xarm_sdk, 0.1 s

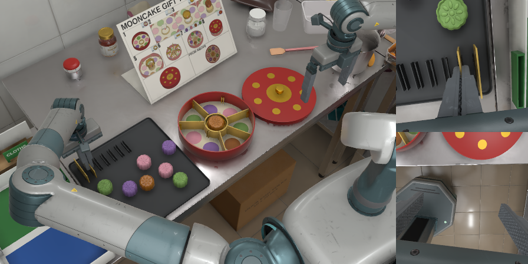R 440 -281 248, 0 0 -100, 0 -100 0, 128. L 681 395 35, 0 0 -100, -17 99 0, 1. Camera -117 444 1159, 53 -29 -80, -49 -87 0
right.set_servo_cartesian([439.8, -281.5, 248.2, -180.0, 0.1, 0.0])
right.set_gripper_position(850)
left.set_servo_cartesian([680.9, 394.7, 35.5, 180.0, 0.0, -170.5])
left.set_gripper_position(9)

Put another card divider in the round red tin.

right.set_servo_cartesian([440.0, -281.3, 248.1, -179.9, 0.1, -0.1])
left.set_servo_cartesian([680.9, 393.8, 66.8, 180.0, -0.1, -170.7])
left.set_gripper_position(3)
